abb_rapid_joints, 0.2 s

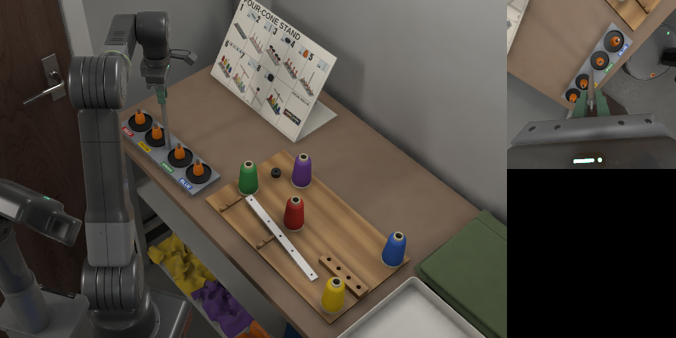R joints -17 35 68 0 77 96, 603 98 221, 0 0 -100, -98 -18 0, 15. Torso joints 418. Base. Camera -595 -490 1469, 63 18 -76, 28 -96 1
MoveAbsJ [-17.0,35.4,68.1,-0.1,76.6,96.5], vmax, fine, tool0;
g_MoveTo 14.7;
Set_torso [417.6];
Set_base [0.0,0.0,0.0];

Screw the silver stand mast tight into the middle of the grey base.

MoveAbsJ [-17.1,35.2,68.1,-0.1,76.5,124.5], vmax, fine, tool0;
g_MoveTo 9.7;
Set_base [-0.2,0.1,0.0];
